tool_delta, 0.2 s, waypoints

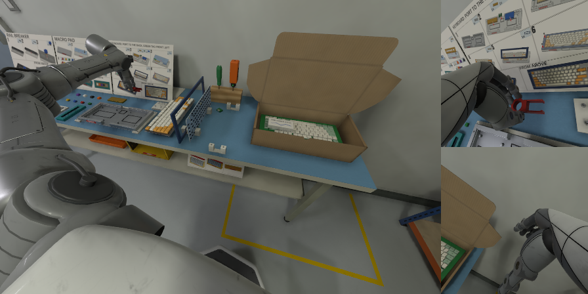R 599 74 372, 5 98 17, 25 -17 95, 104, tips 9 -10 133, 25 112 135, 6 113 135, -11 113 131. L -480 370 772, 0 100 0, 33 0 -95, 20, tips 15 -30 134, 26 -67 136, 7 -65 136, -11 -60 132. Base. Camera 481, 0 74 67, 100 0 0

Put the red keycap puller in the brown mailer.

R500500500500500500500t500500500i500500500m500500500r500500500 L558542469500500501485t502483495i497512496m500506497r500500500 B499500500
